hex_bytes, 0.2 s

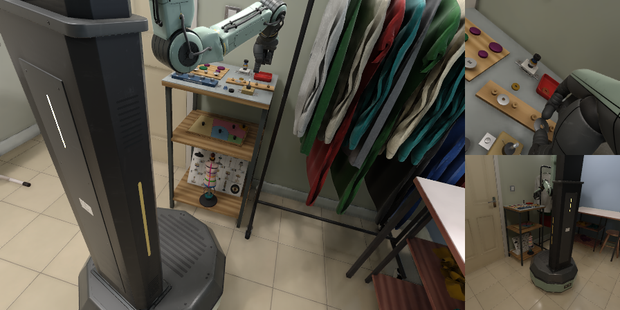R 139 307 981, 0 100 1, 21 -1 98, 10, tips 22 35 129, 24 75 131, 8 55 76, -14 52 67. Base. Camera 1209, 8 60 80, 99 -13 0

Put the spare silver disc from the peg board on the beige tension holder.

88B6F083A80980A8D6FFF800800800800800800800800800800800800800800800
